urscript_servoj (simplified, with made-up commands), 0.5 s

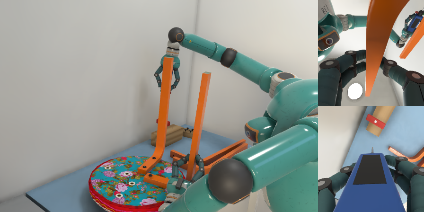R joints 96 73 -60 83 -86 102 30, 535 -343 340, 13 -3 -99, -99 -3 -13, 36, tips 0 -25 145, 12 28 146, -12 28 147. L joints 75 56 -112 84 -143 -95 119, 366 119 210, -24 -84 49, 96 -26 3, 13, tips 0 17 145, 12 -12 146, -12 -13 146. Torso joints 475. Base. Camera 364 1021 663, 13 -95 -30, -98 -16 7
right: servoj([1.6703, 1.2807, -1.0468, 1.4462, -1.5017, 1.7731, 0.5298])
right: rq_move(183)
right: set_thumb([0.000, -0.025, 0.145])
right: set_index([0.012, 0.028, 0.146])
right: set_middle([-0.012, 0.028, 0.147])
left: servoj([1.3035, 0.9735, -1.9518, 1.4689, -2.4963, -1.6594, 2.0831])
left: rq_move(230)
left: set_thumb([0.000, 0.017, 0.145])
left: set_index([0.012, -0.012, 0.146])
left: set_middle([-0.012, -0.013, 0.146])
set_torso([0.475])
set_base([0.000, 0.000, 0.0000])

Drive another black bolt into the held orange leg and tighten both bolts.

right: servoj([1.4281, 1.5766, -1.0454, 1.5730, -1.4388, 1.6427, 0.6848])
right: rq_move(214)
right: set_thumb([0.000, 0.004, 0.132])
right: set_index([0.012, 0.004, 0.139])
right: set_middle([-0.012, 0.004, 0.139])
left: servoj([1.3020, 0.9718, -1.9520, 1.4671, -2.4962, -1.6610, 2.0837])
left: rq_move(255)
left: set_thumb([0.000, -0.009, 0.131])
left: set_index([0.012, 0.009, 0.136])
left: set_middle([-0.012, 0.011, 0.133])
set_base([0.000, 0.000, 0.0003])
